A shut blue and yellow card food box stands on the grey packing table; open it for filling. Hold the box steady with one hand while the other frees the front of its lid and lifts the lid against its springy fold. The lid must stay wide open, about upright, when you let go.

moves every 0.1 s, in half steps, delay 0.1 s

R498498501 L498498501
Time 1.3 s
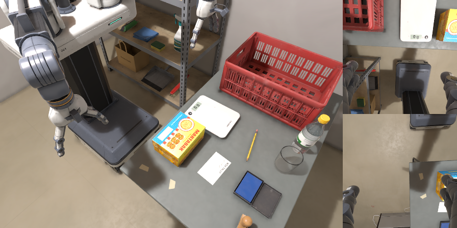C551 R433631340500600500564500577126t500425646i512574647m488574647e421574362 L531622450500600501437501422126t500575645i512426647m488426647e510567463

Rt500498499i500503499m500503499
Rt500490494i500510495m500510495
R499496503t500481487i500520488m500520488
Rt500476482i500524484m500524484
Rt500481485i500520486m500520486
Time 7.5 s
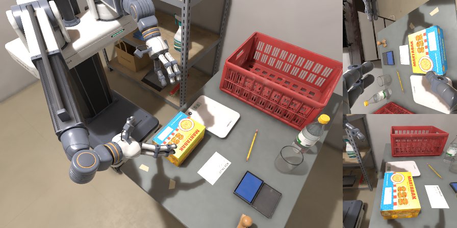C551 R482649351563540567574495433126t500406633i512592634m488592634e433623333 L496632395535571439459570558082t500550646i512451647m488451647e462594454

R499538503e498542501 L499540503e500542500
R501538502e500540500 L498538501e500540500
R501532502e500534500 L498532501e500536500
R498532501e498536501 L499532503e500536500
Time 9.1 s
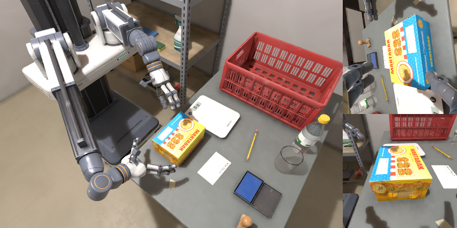C551 R482684351563540567574495433126t500406633i512592634m488592634e433659333 L496667395535571439459570558082t500550646i512451647m488451647e462629454

R498532501e498536501 L498532501e500536500
R499522503e498526501 L498522501e500528500
R499512503 L499512503
L501504502
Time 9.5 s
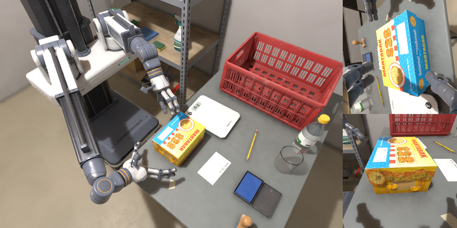C551 R482690351563540567574495433126t500406633i512592634m488592634e433664333 L496674395535571439459570558082t500550646i512451647m488451647e462635454

hold
hold
hold
R511512507t500502502i500498502m500498502 L491502492498504497500
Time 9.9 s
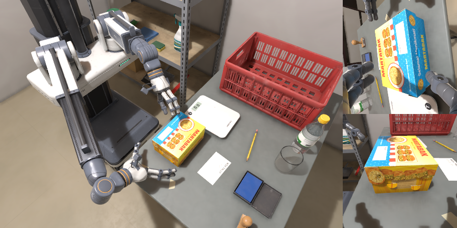C551 R482691351563540567574495433126t500406633i512592634m488592634e433664333 L497674395535571439459570558082t500550646i512451647m488451647e462635454

R522526515t500506504i500495504m500495504 L483504482496508493500
R528530521498498501500t500506505 L477508476495510491500
R527528524t500506504i500495504m500495504 L476510474495510491500
R527524526t500505504i500495504m500495504 L476514474493512492500
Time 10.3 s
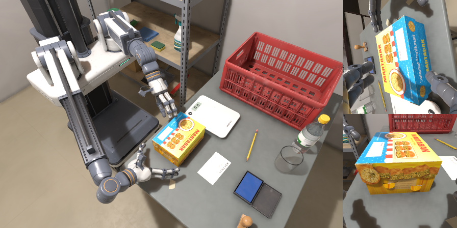C551 R487696354562540567575495434126t500411637i512588638m488588638e438669336 L493676391535568435465574558082t500550646i512451647m488451647e459639452

R524520526t500506504i500495504m500495504 L478516473493510492500
R519514526t500505503i500494504m500494504 L482520476493506492500
R515510522t500506503i500493504m500493504 L484522477
R507504512t500505503i500493504m500493504 L486522480495502499500
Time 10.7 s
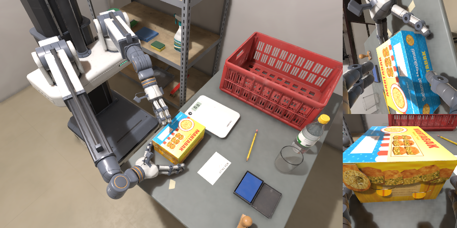C551 R492700359562540567575495434126t500418641i512582642m488582642e441673340 L489680385534563430473578557082t500550646i512451647m488451647e456644450

R503500505t500503502i500493504m500493504 L487522482495500499500
Rt500502502i500494503m500494503 L488522484495500499500
Rt500503502i500498501m500494502 L490520483496500498500
Rt500499499m500494501 L491516484496500498500
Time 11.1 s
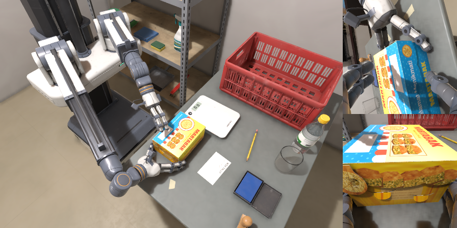C551 R493701360562540567575495434126t500421644i512576646m488575646e442673340 L487685381535560428474580554082t500550646i512451647m488451647e454649447

Rm500495500 L492514486496500498500
Rt500502501i500498501m500501500 L493510488496500498500
Rt500511505i500492503m500495502 L494508490496500498500
Rt500520507i500485504m500489503 L495504496497500499500
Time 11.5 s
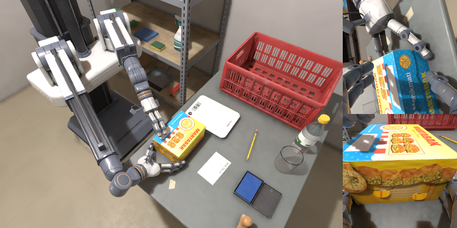C551 R493701360562541567575495434126t500421644i512575646m488571647e442673340 L485688377536558427475582552082t500550646i512451647m488451647e453653445

Rt500524507i500481505m500482504
hold
Rt500521505i500483504m500483503
Rt500520505 L500498500
Rm500483503 L505500493
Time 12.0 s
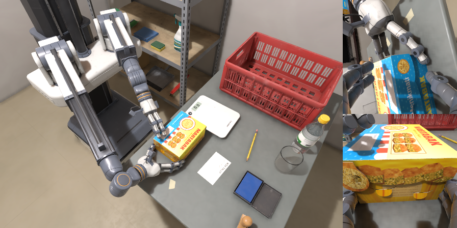C551 R493701360562541567575495434124t500428646i512570647m488568648e442673340 L485689377536557426475582551082t500550646i512451647m488451647e453653445

L508504486
L512504484
L513500486
L510492490
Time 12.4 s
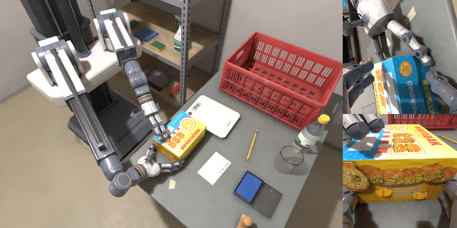C551 R493701360562540567575495434123t500428646i512569647m488568648e442673340 L486690374536557426475582551082t500550646i512451647m488451647e454654443

L506488494
L502484499
L501480502
L499478503
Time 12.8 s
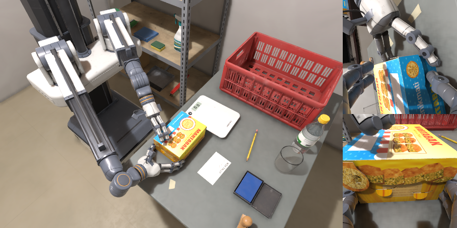C551 R493701360562540567575495434123t500428646i512570647m488568647e442673340 L488688373536557426475582552084t500552645i512451647m488451647e455652441

L499480503t500498500
L498480501
Rt500518505i500483504m500482504 L500478500t500496500
L500484500t500495500
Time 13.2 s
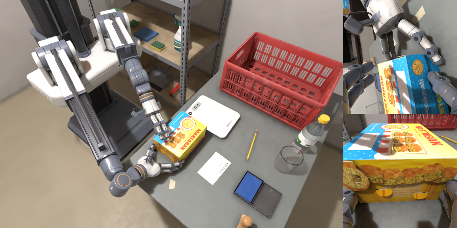C551 R493701360562540567575495433123t500429646i512570647m488568647e442673340 L488684373536557426475582552085t500553645i512451647m488451647e455649441

Lt500495500
hold
Lt500494501
L499498503
L493500508497500499500
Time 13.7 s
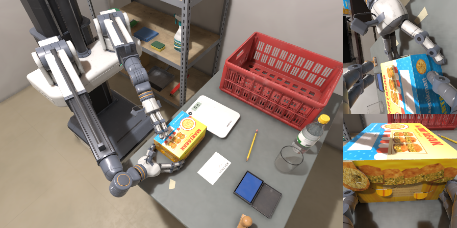C551 R493701360562540567574495433124t500428646i512570647m488568647e442673340 L488683373536557426475582552083t500552646i512451647m488451647e455649441

L487504514496500498500t500494500
L489512513493500495500
L494520510490500494500t500500499
L500522504490500494500t500503500
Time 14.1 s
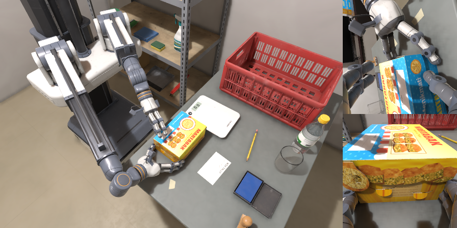C551 R493701360562541567575495434124t500428646i512570647m488568648e442673340 L486686375537553424477585548078t500546646i512451647m488451647e453653445

L503518498491500496500t500504500
L508508493494500497500
L511500491
Rt500517505m500481504
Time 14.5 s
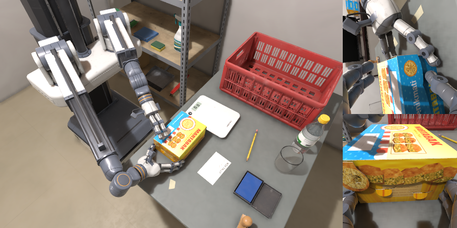C551 R493701360562541567575495434124t500428646i512570647m488568647e442673340 L488688374538548421479587544082t500550645i512451647m488451647e454657445

hold
L503498501
hold
L503496501
L502492499
L502488499
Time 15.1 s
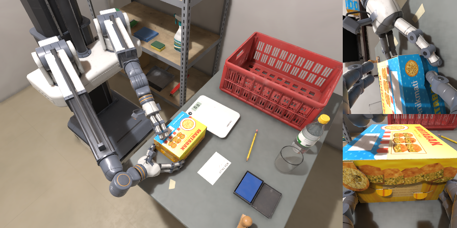C551 R493701360562541567574495433124t500428646i512570647m488568648e442673340 L488688374538549422479587544083t500551645i512451647m488451647e454656444

L502484499
L503480501
L503480501t500496501
L501480502
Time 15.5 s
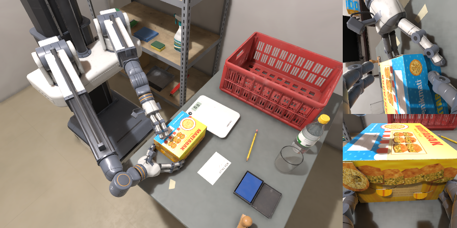C551 R493701360563541567574495433124t500428646i512570647m488568648e442673340 L488686373538549422479587544086t500554645i512451647m488451647e454655444

L499478503t500493501
L499478503
Rt500516505i500482505m500480504 Lt500493500
L500492500t500493500
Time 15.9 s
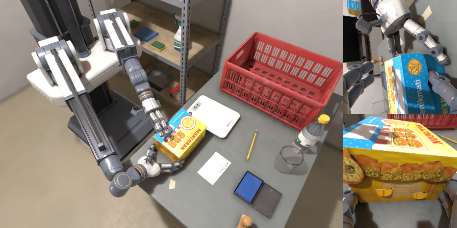C551 R493701360562540567574495433124t500428646i512570647m488568648e442673340 L488682374538549422479587544084t500552646i512451647m488451647e454652445

hold
Lt500494500
L500492500
L502482499505504501500t500494500
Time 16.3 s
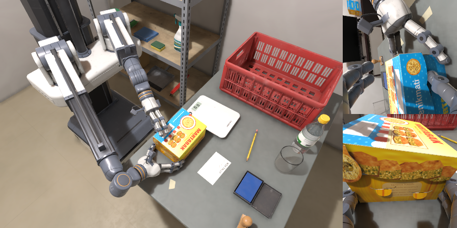C551 R493701360562540567574495433124t500427646i512569648m488567648e442673340 L488682374538549422479587544083t500551646i512451647m488451647e454652445

L504468500512506505500
L508458502510504506500
L511452503506502503500
L519446501505500501500
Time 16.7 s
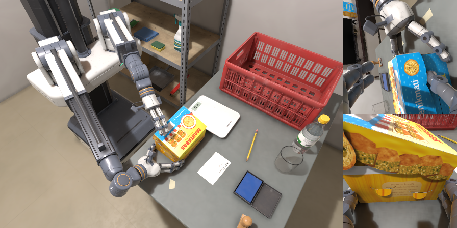C551 R493701360562540567574495433124t500427646i512569648m488567648e442673340 L489676374535555424477583550081t500549646i512451647m488451647e457643443

L530442497505500501500t500496500
L541436491505498501500t500496500
Rt500517505i500484504 L543434487503494501500t500503500
L546432480503494501500t500504500
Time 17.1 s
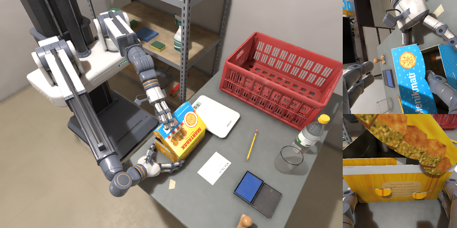C551 R493701360562541567574495433124t500426646i512569648m488567648e442673340 L495665373535559427475581553078t500546646i512451647m488451647e463632438

L551434476503494501500
L557440467503494501500
L562452460503496501500t500501500
L568468454504496502500
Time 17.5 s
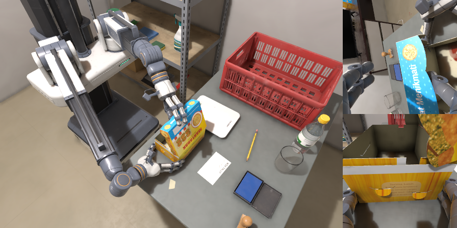C551 R493701360562541567575495434124t500426646i512568648m488566648e442673340 L507652366537561430472579554082t500550646i512451647m488451647e473621429

L571480455504496502500
L565492456503496501500
L558502460
L546508467500498500500
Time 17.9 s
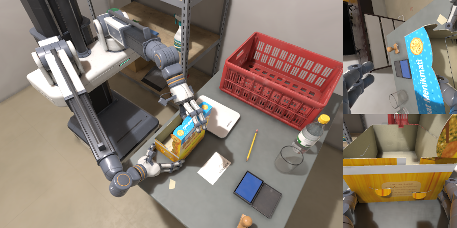C551 R493701360562541567575495434124t500426646i512568648m488566648e442673340 L521650356538564433469577556082t500550646i512451647m488451647e486617417

L533510477
L516506488
L503500498500500500500
hold
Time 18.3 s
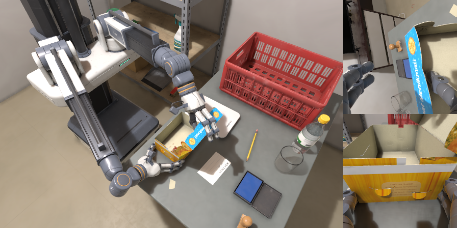C551 R493701360562541567575495434124t500426646i512568648m488566648e442673340 L527652352538564433469577556082t500550646i512451647m488451647e490619413

hold
hold
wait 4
Rt500508503i500493502m500491502 L486494512
Rt500501500i500500501m500500501 L471494526
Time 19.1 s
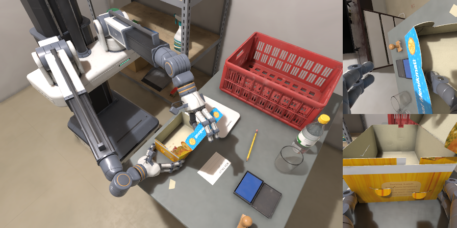C551 R493701360562541567575495434124t500426646i512568648m488566648e442673340 L527652352538564433469577556082t500550646i512451647m488451647e489618414

Rt500499499i500502500m500502500 L458494540
Rt500498499i500502499m500502500 L453494547
Rt500497499i500502499m500502500 L452492557503500501500
Rt500493496i500507496m500510495 L452490564504500502500
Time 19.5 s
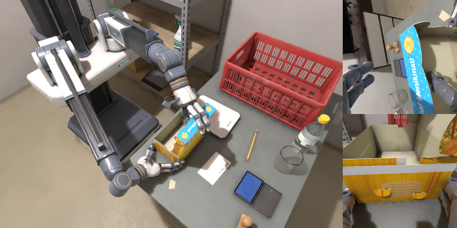C551 R493701360562540567575495434126t500422644i512572647m488570648e442673340 L518651360538564433469577556082t500550646i512451647m488451647e480618423

Rt500484488i500519488m500520488 L459488574506500503500
R497496499t500478483i500525484m500525485 L468486581507500505500
R490490490t500484488i500519488m500520488 L481480587510500506500
R478484478t500493494 L490476587511500507500
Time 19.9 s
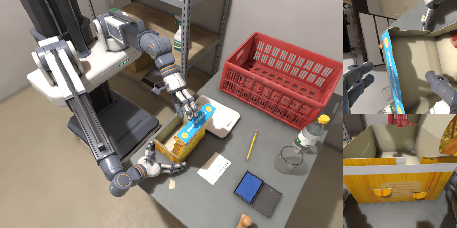C551 R492701360562540567575495434126t500404632i512592635m488590637e441673340 L511649376536568436467574559082t500550646i512451647m488451647e475615437

R470474467m500505497 L500470581511500507500
R467466462 L508464574511500507500
R468456463m500501499 L510460566510500506500
R470450468 L514460557510500506500
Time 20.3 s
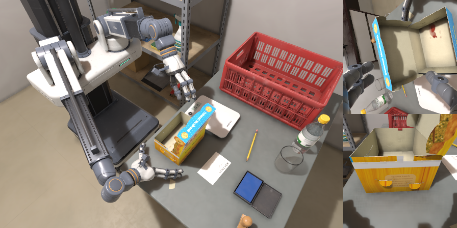C551 R486696352562541567575495434126t500401628i512597632m488598632e435667333 L511643393533574442463567564082t500550646i512451647m488451647e477607448

R475444473 L515460547509500504500
R479448480 L514464536506500503500
R487464489 L507478521
L502490508503500501500
